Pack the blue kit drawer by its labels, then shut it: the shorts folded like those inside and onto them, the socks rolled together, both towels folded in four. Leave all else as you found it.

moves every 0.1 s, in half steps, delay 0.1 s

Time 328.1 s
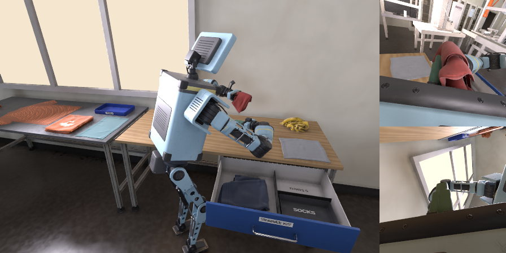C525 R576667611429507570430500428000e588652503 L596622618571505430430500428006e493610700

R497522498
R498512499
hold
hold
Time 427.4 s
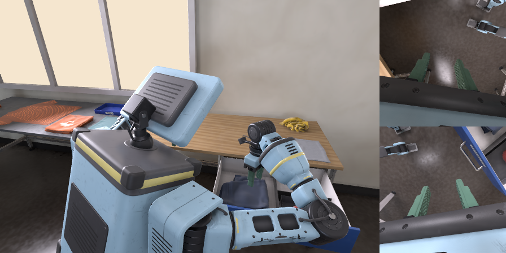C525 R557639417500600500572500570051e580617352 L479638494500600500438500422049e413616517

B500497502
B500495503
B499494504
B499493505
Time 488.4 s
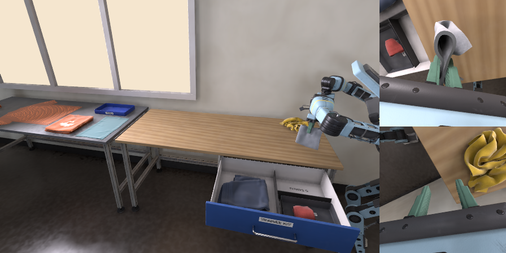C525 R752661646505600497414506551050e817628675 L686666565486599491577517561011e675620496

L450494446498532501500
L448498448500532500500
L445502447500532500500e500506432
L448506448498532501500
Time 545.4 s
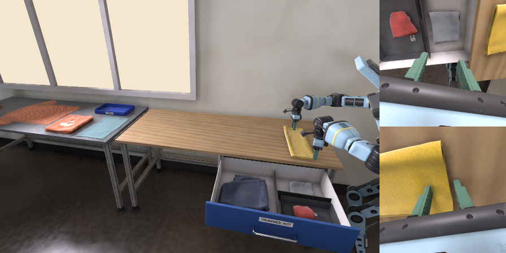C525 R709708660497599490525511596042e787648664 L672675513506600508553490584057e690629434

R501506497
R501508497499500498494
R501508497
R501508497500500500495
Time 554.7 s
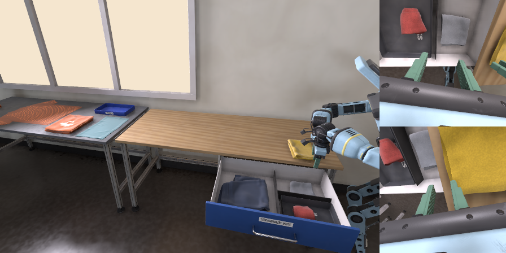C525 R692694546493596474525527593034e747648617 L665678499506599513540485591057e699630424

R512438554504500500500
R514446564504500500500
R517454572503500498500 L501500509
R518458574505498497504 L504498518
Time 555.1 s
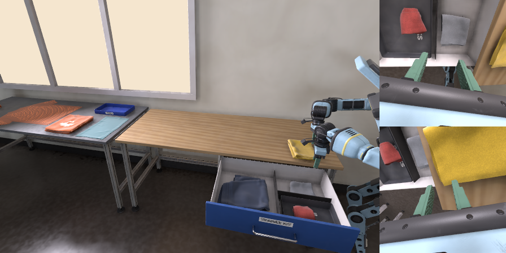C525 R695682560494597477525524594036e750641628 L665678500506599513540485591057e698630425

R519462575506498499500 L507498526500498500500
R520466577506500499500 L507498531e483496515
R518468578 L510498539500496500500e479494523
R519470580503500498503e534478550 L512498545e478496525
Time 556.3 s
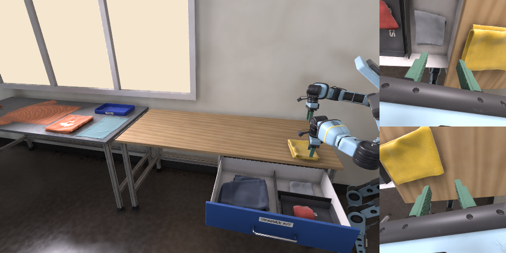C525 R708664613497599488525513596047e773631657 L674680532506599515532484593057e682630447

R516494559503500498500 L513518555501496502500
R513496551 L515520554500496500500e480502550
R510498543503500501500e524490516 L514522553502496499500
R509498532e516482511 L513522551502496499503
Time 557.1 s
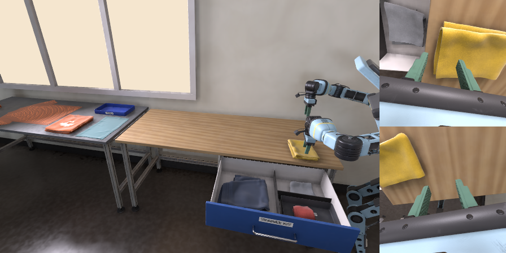C525 R712663627498599490525510596050e780629662 L679690553505599516527484595056e676634466

L506518520
L502516515
L501510506502498499500
L501502502
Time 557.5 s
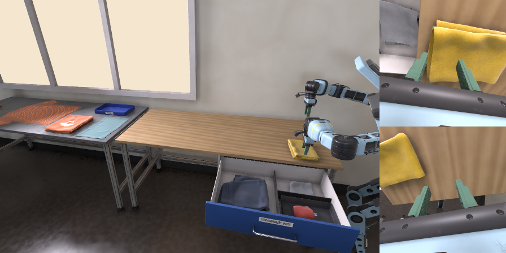C525 R712663627498600490525510596050e780629663 L680694556505599516526484595056e675635470

hold
hold
L502506499
L502514499500498500500
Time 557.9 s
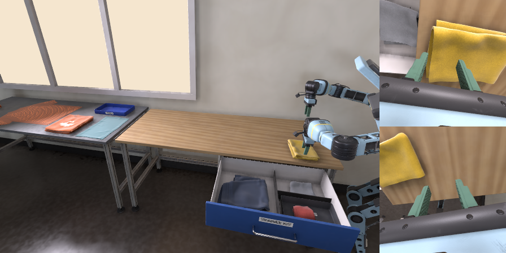C525 R712663627498600490525510596050e780629662 L680694556505599516525483595056e675636470

L502522496
L504526495501496502500
L506530494
L504530495500496500504
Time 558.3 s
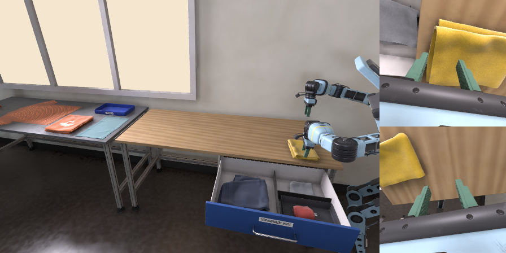C525 R712663627498600490525510596050e780629662 L681699555504599517523483596056e675638469

L504528495502494499500
L504528495
L504522495500496500500
L502516496e500500500
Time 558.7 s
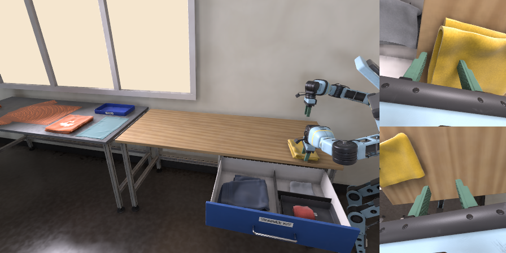C525 R712663627498600490525510596050e780629662 L682706554504598518519482596060e676641468

L501510497500498500497
L501506497500500500490
L502508499497500499496
L500508500497500499497
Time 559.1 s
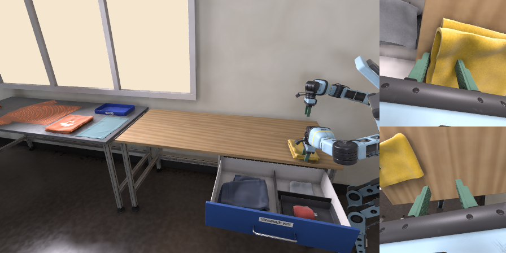C525 R712663627498600490525510596050e780629663 L682706554503598519519481596051e676641467

L501508502
L501510502497500499496
hold
L502510499497500499495
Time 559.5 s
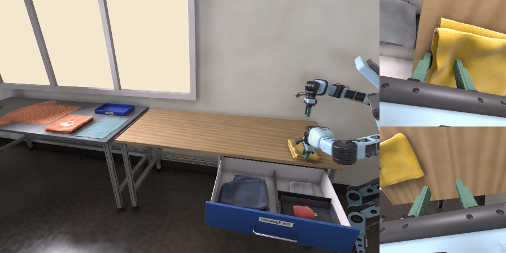C525 R712663627498600490525510596050e780629662 L682706555503598518519481596045e676641468

L501510502
L501510502497500499495
L501510502
L500512500497500499494
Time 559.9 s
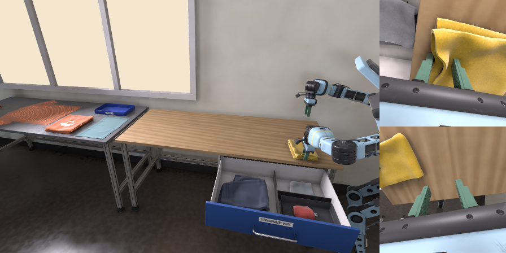C525 R712663627498600490525510596050e780629662 L682706556503598519519481596036e676641469

L501512502
L502514499496500500495
L501514502
L500514500496500498494
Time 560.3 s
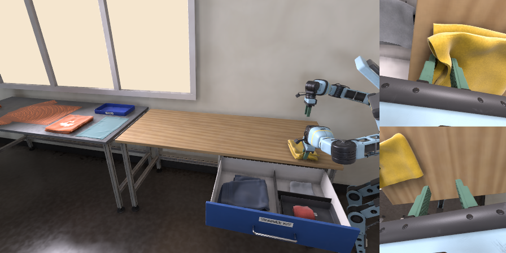C525 R712663627498600490525510596050e780629662 L683706557503598519519481596027e676641470

L500514500
L502514499497500499494
L500514500
L500516500496500500493
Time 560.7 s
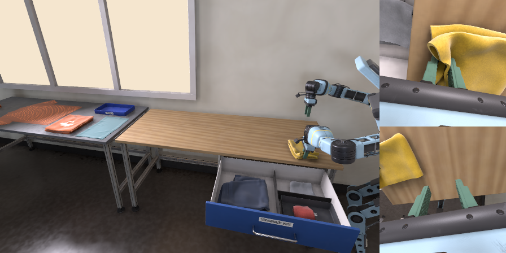C525 R712663627498600490525510596050e780629662 L683706558504598519519481596020e676641470

hold
L500514500497500499491
L501514502
L501514502497500499492
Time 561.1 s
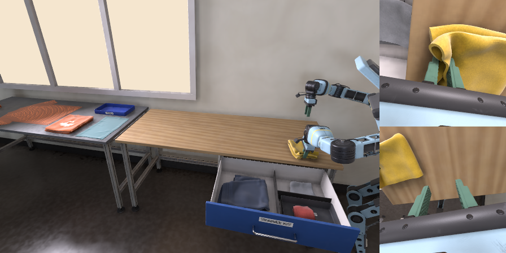C525 R712663627498600490525510596050e780629662 L683706558503598519519481596016e675641471

L501514502
L500514504497500499492
hold
L500514504
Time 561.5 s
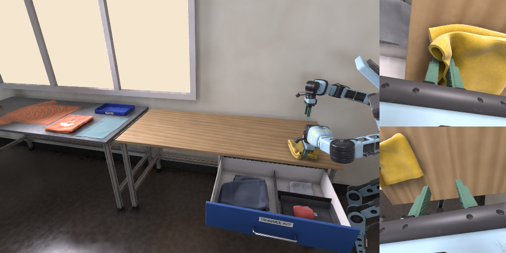C525 R712663627498600490525510596050e780629662 L683706559504598518519481596015e675641472

hold
hold
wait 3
L503506505497502499500
L504498510497504499500
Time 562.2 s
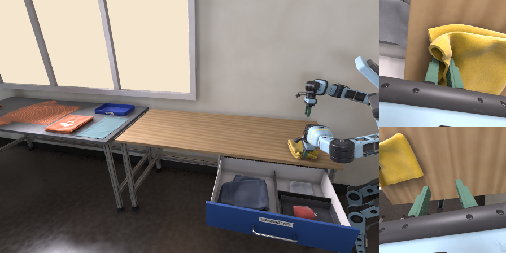C525 R712663627498600490525510596050e780629662 L683705559504598518519482596015e675641472

L503490512498506501500
L502480515498508501500
L504470518498510501500
L506464520498510501500
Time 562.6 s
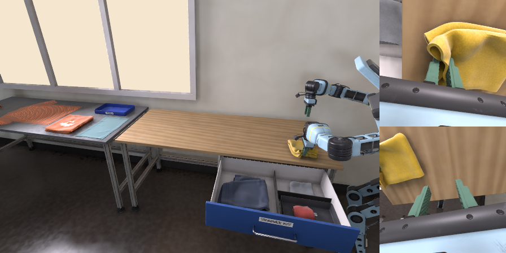C525 R712663627498600490525510596050e780629663 L684702562504599516524483596014e675640475

L505458523498512501500
L506454525498514501500e496472528
L506452525498514501500e498472530
L505452523497514499500e498474527
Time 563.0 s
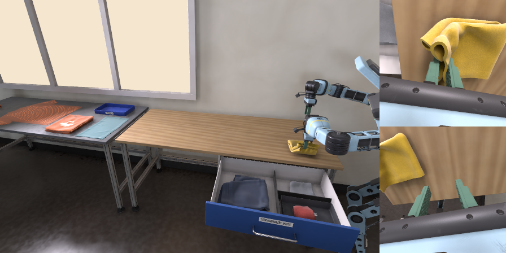C525 R712663627498600490525510596050e780628662 L685692567504599515533485593014e674636481

L507452522497514499500
L506450520498512501500
L506450517498512501500
L507450515498514501500
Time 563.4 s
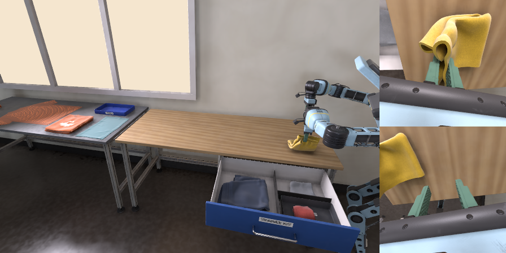C525 R712663627498600490525510596050e780628662 L687681571506599513543486589014e674630487

L505448511498514501500
L504446507498514501500
L504446500498514501500
L504448495497514499500e503466505
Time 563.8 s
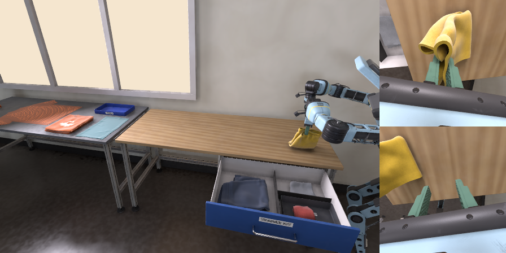C525 R712663627498600490525510596050e780628662 L688669573506599511552488584014e674625491

L504454491497512499500
L501460487498510501500
L500466486498508501500
L502472485498508501500
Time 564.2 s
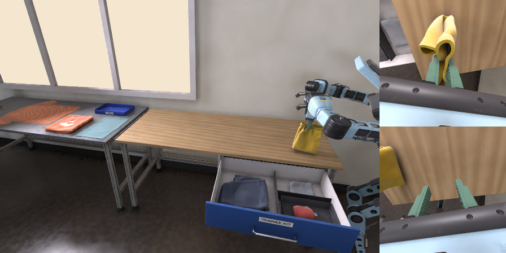C525 R712663627498600490525510596050e780629662 L688659571507599508560489579013e675618490

L501478487498506501500
L501482490498504501500
L499490494
hold
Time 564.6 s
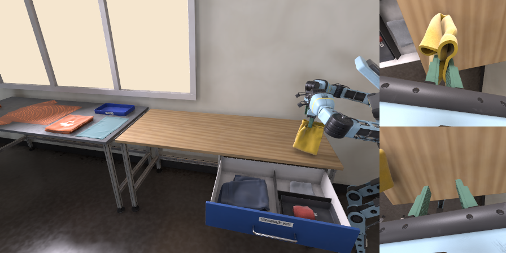C525 R712663627498600490525510596050e780629662 L689655568506600507563491577013e675616489

L500500500
hold
hold
hold
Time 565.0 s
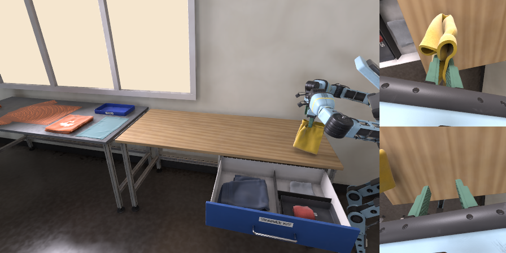C525 R712663627498600490525510596050e780629662 L689655568506600507563490577013e675616489

hold
hold
hold
hold
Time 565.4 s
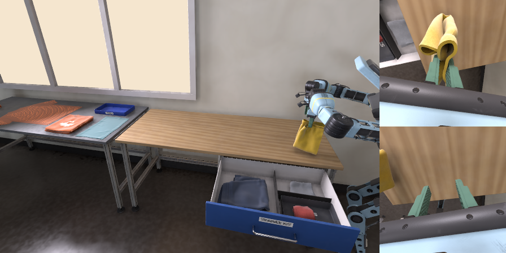C525 R712663627498600490525510596050e780629662 L689655568506600507563491577013e675616489

hold
hold
hold
hold
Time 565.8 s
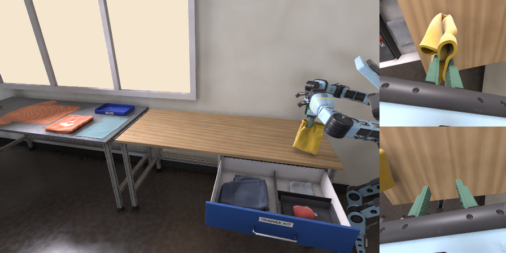C525 R712663627498600490525510596050e780629662 L689655568506600507563490577013e675616489

hold
hold
hold
hold
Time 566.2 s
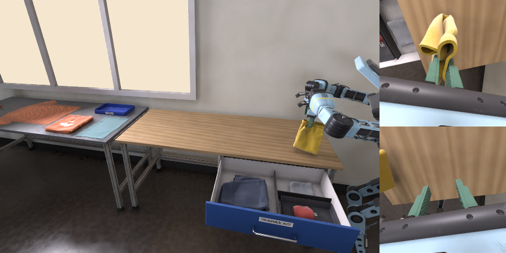C525 R712663627498600490525510596050e780629662 L689655568506600507563490577013e675616489

hold
hold
hold
hold
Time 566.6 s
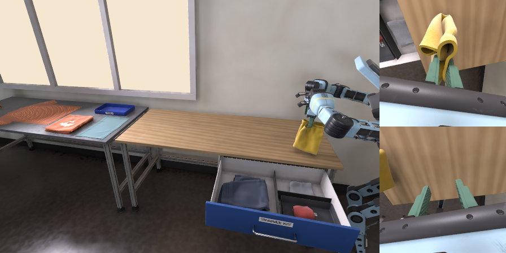C525 R712663627498600490525510596050e780629662 L689655568506600507563490577013e675616489

hold
hold
hold
hold
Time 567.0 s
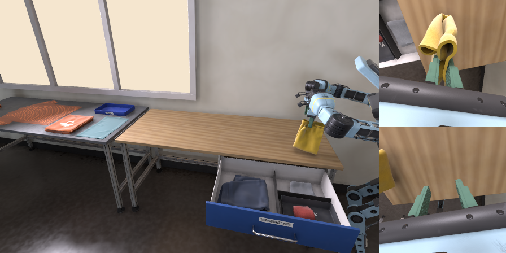C525 R712663627498600490525510596050e780629662 L689655568506600507563490577013e675616489

hold
hold
hold
hold
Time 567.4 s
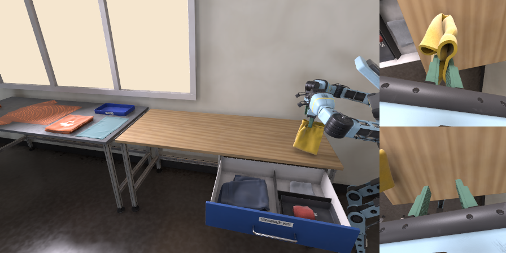C525 R712663627498600490525510596050e780629662 L689655568506600507563490577013e675616489

hold
hold
hold
hold
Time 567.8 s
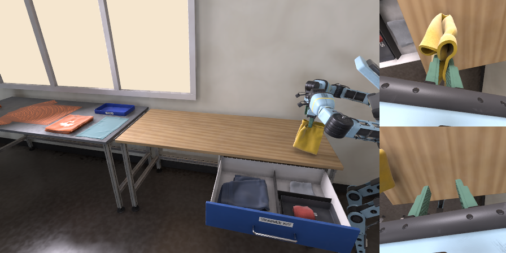C525 R712663627498600490525510596050e780629662 L689655568506600507563490577013e675616489

hold
hold
hold
hold
hold
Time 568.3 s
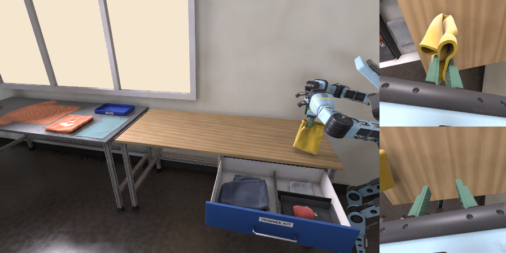C525 R712663627498600490525510596050e780629662 L689655568506600507563490577013e675616489

hold
hold
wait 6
L500500493500506500500
L499498484500510500500
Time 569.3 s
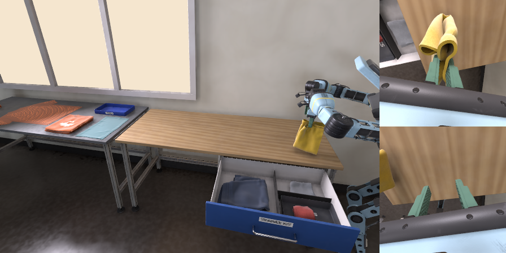C525 R712663627498600490525510596050e780629662 L689655568506600507563490577013e675616489

L499496479500512500500
L500496477499514498500
L499496472499516498500
L499496468500520500500
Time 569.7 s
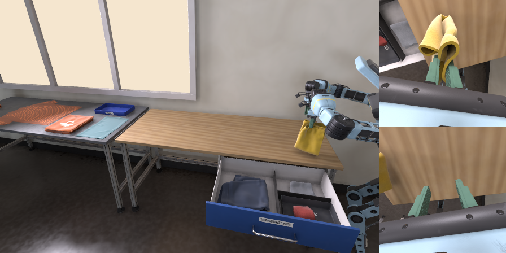C525 R712663627498599490525510596050e780629662 L689654564507600507570490571013e675617485

L499496465500522500500
L499494461500524500495
L498494456500526500495
L499494453498528501495
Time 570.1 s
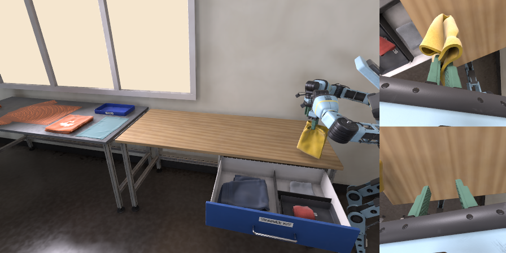C525 R712663627498599490525510596050e780629663 L688653555508600506582490556009e675618476

L500496451498530501500
L501496450500532500500e507500458
L500498448500534500500e509500454
L500502448498534501500
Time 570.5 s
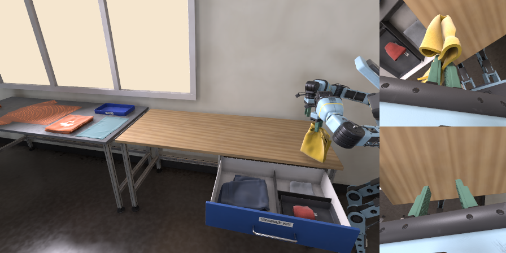C525 R712663627498599490525510596050e780629663 L688653545508600504592491539009e676619469

L500506448497532499500
L500508448499532498500
L501512450500534500500
L502520454500534500500
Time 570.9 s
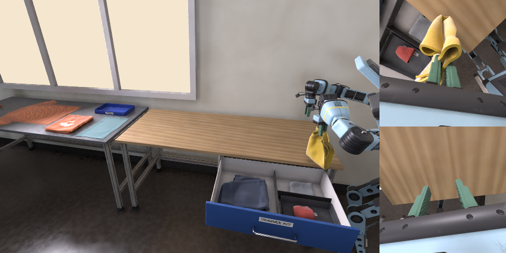C525 R712663627498599490525510596050e780628662 L688654532509600501599491512009e679622456

L502528458500532500500
L502534461500532500500
L501540468498534501500
L503544475498532501500
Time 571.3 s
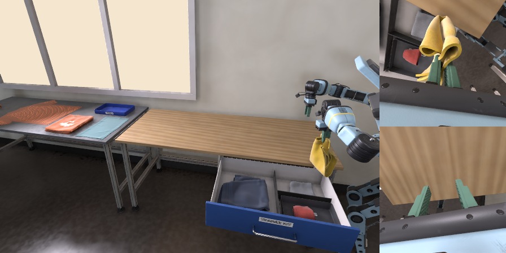C525 R712663627498599490525510596050e780628662 L688661523508600499599492487009e682626448

L503546482500522500500
L501548487
L501548490500504500500
L503546493
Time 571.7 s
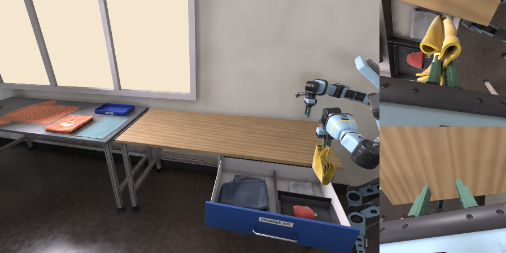C525 R712663627498599490525510596050e780628662 L689670520508600497596492475009e684629445

L502542496
L501538497e504506491
L501536497
L502532499
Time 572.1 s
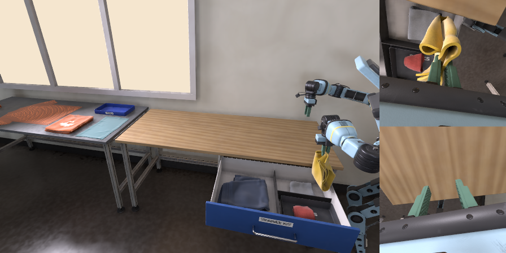C525 R712663627498600490525510596050e780629663 L689681518508600497596492474009e685633442

L500526500
L500524500
L500522500
L500516500
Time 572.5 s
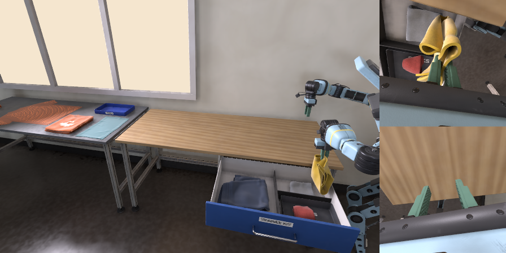C525 R712663627498600490525510596050e780629663 L689686518508600497596492474009e685634442

L500508500
hold
hold
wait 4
L504504510
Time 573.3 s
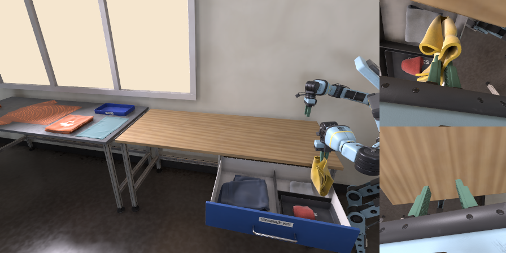C525 R712663627498600490525510596050e780629663 L689689518508600497596492474009e685635442

L503512517
L502524518
L502534515
L501540509
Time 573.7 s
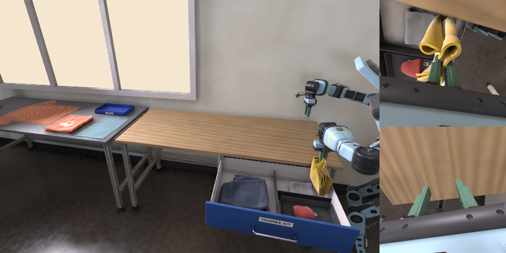C525 R712663627498600490525510596050e780629663 L690692521508600497596492474009e684637445

L499540503
L498540501503502501500
L497540502
L480534506499502498500
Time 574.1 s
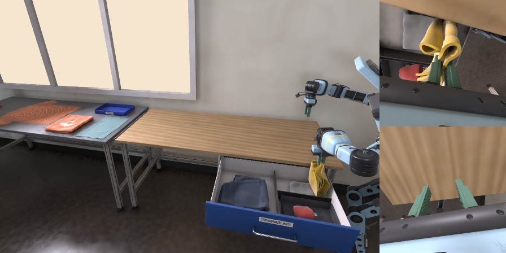C525 R712663627498600490525510596050e780629663 L689702523507600498596492474009e683642446

L463526509
L455522512501500497500e493498516
L455522512501500497500e493500516
L455524512
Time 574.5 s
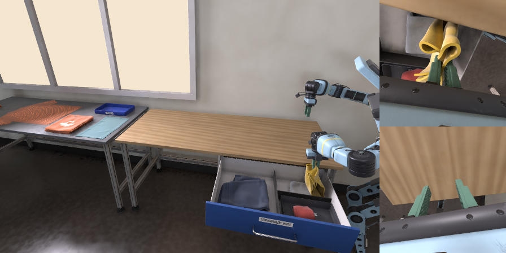C525 R712663627498600490525510596050e780629662 L683707524509600497596490474009e682642449

L458528512499502498500
L458528512
L460532511499500498500
L463534509
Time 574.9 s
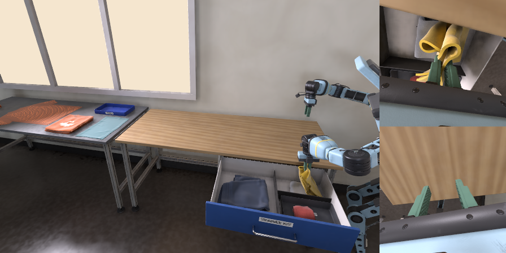C525 R712663627498600490525510596050e780629662 L673713527511599497596489474009e681645453

L463534509501502497500
L465536508
L468538509499500498500
L469540510499500498500
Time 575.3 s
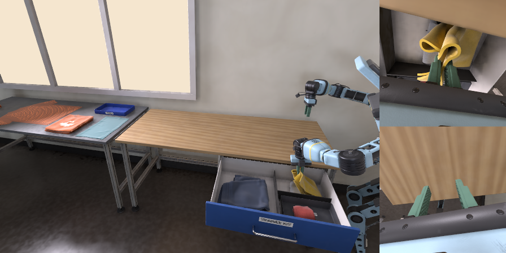C525 R712663627498600490525510596050e780629662 L665721529513599497596487474009e680648459

L469542507
L471544506499502498500
L474542507
L478542507501500497500e499514529
